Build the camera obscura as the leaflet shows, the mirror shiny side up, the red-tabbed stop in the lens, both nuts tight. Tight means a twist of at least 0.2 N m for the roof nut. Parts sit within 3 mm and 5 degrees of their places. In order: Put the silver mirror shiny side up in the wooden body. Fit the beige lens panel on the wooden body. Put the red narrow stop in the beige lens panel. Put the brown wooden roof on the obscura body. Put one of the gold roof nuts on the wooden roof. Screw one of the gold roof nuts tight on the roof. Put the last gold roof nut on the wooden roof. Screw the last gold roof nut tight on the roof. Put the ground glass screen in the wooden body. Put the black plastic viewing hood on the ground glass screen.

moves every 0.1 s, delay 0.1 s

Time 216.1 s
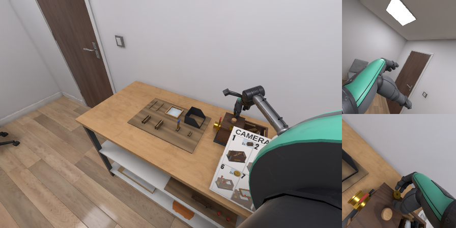C541 R589628400501600499527501596028t514524624i524567625m506568625r490542558l478541552e591582292 L354495254528515595584544469096t515512623i521394624m504394625r487393622l472396602e393578196 E470541

R500498501501452502500t501500500r500500504
R500499501501453502500m501500500r500500504l500500503
R499498501501457502500r500500502
R499498501500462501500r500500502l500500502
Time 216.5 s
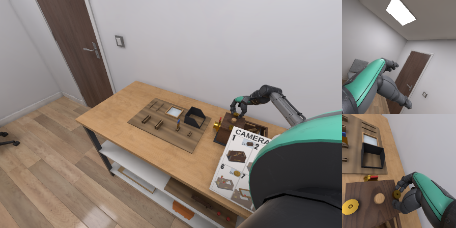C541 R589628400501600499457501590029t515525624i524568625m506569625r490541564l479540557e594575297 L354495254528515595584544469096t515512623i521394624m504394625r487393622l472396602e392578196 E470541

R499499500500466501500r500500501
R499498500500476501500
R499498500500489501500
R500499499500497500500
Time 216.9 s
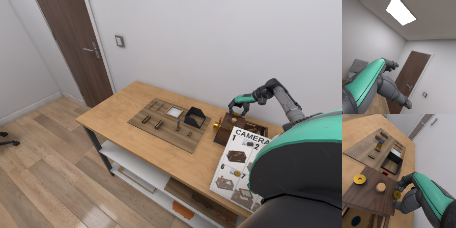C541 R589628400500600500420500559029t515525624i524568625m507569625r490540566l478540559e587567310 L354495254528515595584544469096t515512623i521394624m504394625r487393622l472396602e393578196 E470541

hold
Ri500501500
R500500500500501500500t500504500i500497500m500496500
R500500500500502500500
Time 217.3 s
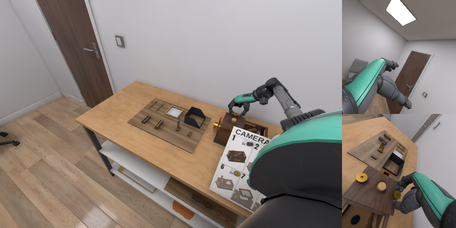C541 R589628400500600500418500557029t515525624i524568625m507569625r490540566l478540559e587567311 L354495254528515595584544469096t515512623i521394624m504394625r487393622l472396602e393578196 E470541

R500500500500502500500t500504500m500495500
R500500500500502500500t500504500i500497500m500495500
R500500500500503500500i500497500m500495500
R500500500500503500500t500499500i500496500m500501500
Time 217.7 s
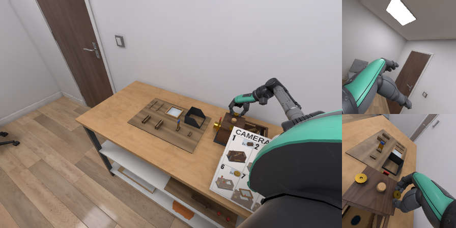C541 R589628400500600500420500559021t515528624i524565625m507564625r490540566l478540559e587567310 L354495254528515595584544469096t515512623i521394624m504394625r487393622l472396602e393578196 E470541

R500500500500505500500t500503499i499500500m500498499
R501500500500510500500t501509498i499498499m499496498r500500498l501500499
R501501500500522499500t502513497i499497499m499494498r500500497l501500497
R501500500500536499500t502510498m500496499
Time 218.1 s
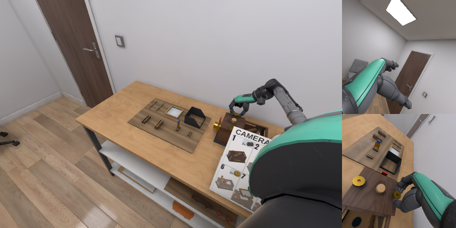C541 R589628400500600500426500567019t515529624i523564625m507563625r490540565l479540559e590570306 L354495254528515595584544469096t515512623i521394624m504394625r487393622l472396602e393578196 E470541

R499500499501545500500t502510498i500495499m500496499r500500497e512522465
R499501499501549500500t501511497i499494498m500495498r500500497l500500498e498528472
R500501500500550500500t502512496i499494498l500500498
R500501500500550499500t503512496i499493498m500494497r500500497l500501498e485520493
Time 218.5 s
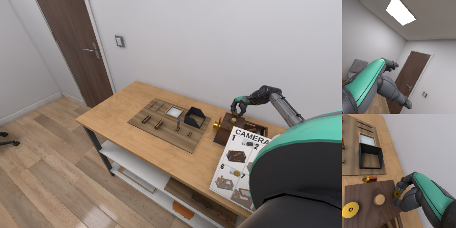C541 R589628400500600500478500598017t514531624i524564625m506562625r490540562l479540556e594579293 L354494254528515595584544469096t515512623i521394624m504394625r487393622l472396602e392578196 E470541

R500501500500550498500m500494498l500501498
R499501500500551499500r500501497l500501498
R499501500500551499500
R500501500499550499500l500501498
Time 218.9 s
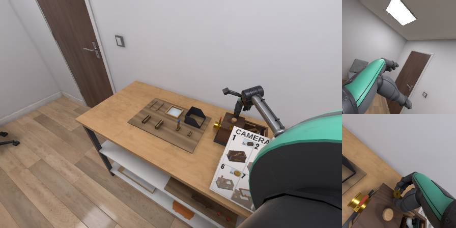C541 R589628400499600500551500586017t515530624i524564625m507561625r490540559l478541553e586586293 L354494254528515595584544469096t515512623i521394624m504394625r487393622l472396602e393578196 E470541

R499501500499550499500r499501499
R499501500499551498500
R499501500499548498500
R499501500498543499500t502514496i499495498m499496498r500501499
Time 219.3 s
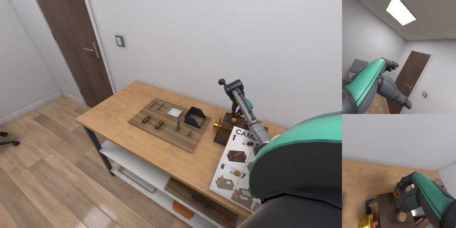C541 R590628400499600501596500528017t514530624i524563625m507560625r490542557l478542551e570585306 L354495254528515595584544469096t515512623i521394624m504394625r487393622l472396602e393578196 E470541

R499501500498538500500
R499501499499524500500
R499500499499509499500
hold
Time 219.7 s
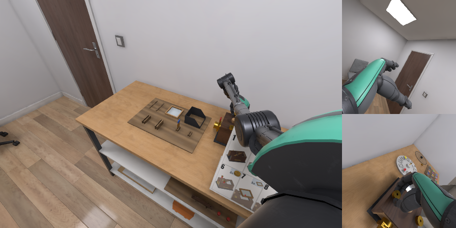C541 R589628400500600501597501475016t514530624i524563624m506561625r490542556l478542551e559572320 L354495254528515595584544469096t515512623i521394624m504394625r487393622l472396602e393578196 E470541

hold
R500501499500494500500t503511498i499495499m500497499
R501501499500486500500t501504500i500498500m500499500
R501500500500472501500t499499500i500501500m500501500
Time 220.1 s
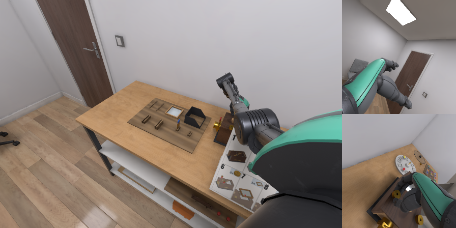C541 R589628400500600500597500477016t514531624i524564625m506561624r490542556l478542551e559573320 L354495254528515595584544469096t515512623i521394624m504394625r487393622l472396602e393578196 E470541

R502501501500458501500
R502501500500451501500t499498500i500501500m500502500e538526460
R502500500500449501500t499498500i500502500m500503500
R501499501500448501500m500503500
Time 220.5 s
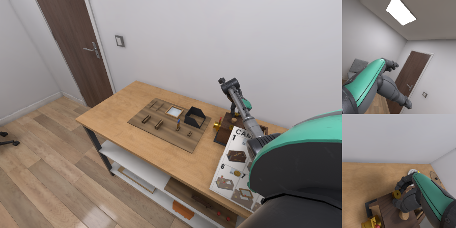C541 R589628400500600500591500540021t514527624i524565625m506563625r490542556l478542551e575587301 L354494254528515595584544469096t515512623i521394624m504394625r487393622l472396602e393578196 E470541

R500498501500448501500t500499499i500501500
R500498501500449501500m500504500r500500503l501498502
R500498501501449501500t501499500i500501500r500499504l501498503
R500498501501448502500t501499501r500497504l500498506
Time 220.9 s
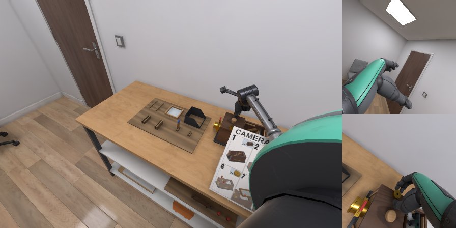C541 R589628400501600499546501589025t514526624i524567625m506566625r490542557l478541552e585586293 L354495254528515595584544469096t515512623i521394624m504394625r487393622l472396602e393578196 E470541

R500498501500448502500t501499501m501501501r500499505
R500498501501450502500i500501501l500499503
R500498502501451502500r500500504l501500502
R499498501501456502500i500501500r500500502l501500502
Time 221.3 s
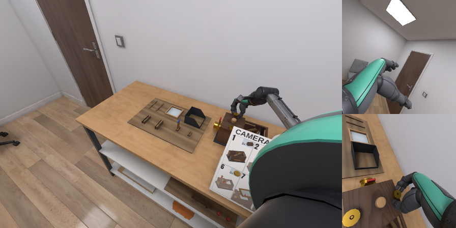C541 R589628400501600499472501596028t515525624i524568625m506568625r490541563l478539557e593578294 L354495254528515595584544469096t515512623i521394624m504394625r487393622l472396602e392578196 E470541

R499498501501462502500r500500502
R499499500500467501500m500501500
R500498500500477501500r500500501
hold
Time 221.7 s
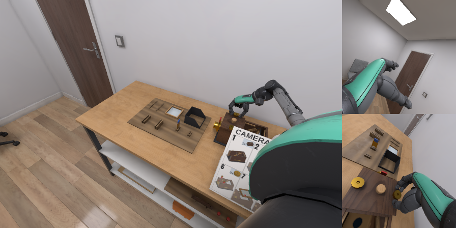C541 R589628400500600500423500564028t515525624i524569625m507568626r490541565l479539559e588570308 L354495254528515595584544469096t515512623i521394624m504394625r487393622l472396602e393578196 E470541

hold
hold
R500499500t500501500m500498500
R500499501500502500500t500505500i500496500m500494500
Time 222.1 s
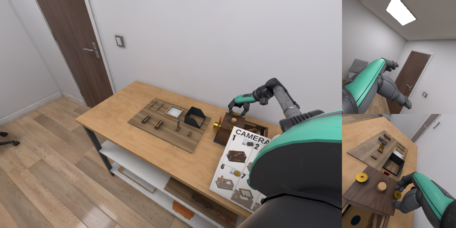C541 R589628400500600500418500557029t515525624i524569625m507569626r490540566l479539559e586567311 L354495254528515595584544469096t515512623i521394624m504394625r487393622l472396602e393578196 E470541

R500500501500503500500
Rt500505500i500496500m500494500
R499500500500502500500t500499500i500496500m500494500
R499500500500503499500i500496500m500499499
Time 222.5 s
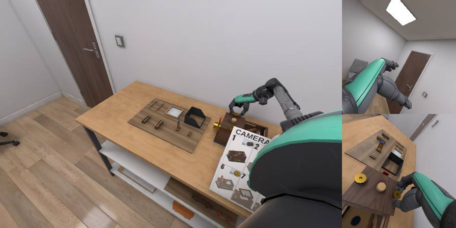C541 R589628400500600500420500560021t515528625i524565625m507564626r490540566l479539559e587568310 L354495254528515595584544469096t515512623i521394624m504394625r487393622l472396602e393578196 E470541

R500500500500507499500t500500499i500495500
R501500500500514500500t501504499i499500500m500497499
R501500499500528500500t501510498i499498499m499494499r500500499l500500499e520514469
R501500499500541499500t501509499r500500497l500500497
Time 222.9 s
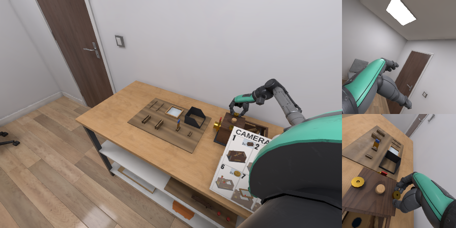C541 R589628400500600500428500569020t515527624i524563626m507562625r490540566l479539559e589571306 L354495254528515595584544469096t515512623i521394624m504394625r487393622l472396602e393578196 E470541

R500500499501546500500t501509498i499496498l501500497e510520467
R500500499501548500500t502509498i499494499m500494498r500500497
R500500500500549499500t502511497i499494498m500493497r500500497l501501498e492519486
R499500500500549499500t502512497i499493498m500492497l501500498
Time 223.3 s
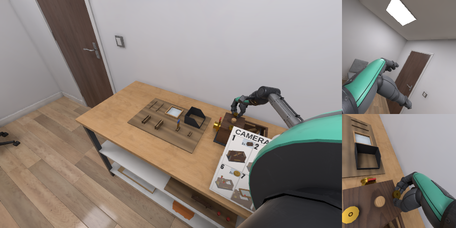C541 R589628400499600499485500599017t514530624i524564625m506561626r490540563l479539556e594578293 L354495254528515595584544469096t515512623i521394624m504394625r487393622l472396602e392578196 E470541

R499500500500550499500t502513496i499492497m500492496r500500497l500500498
R499500500500551499500i499493498l500500498
R499500500500551498500r500501497l500500498
R499500500500550498500t503514496l500501498
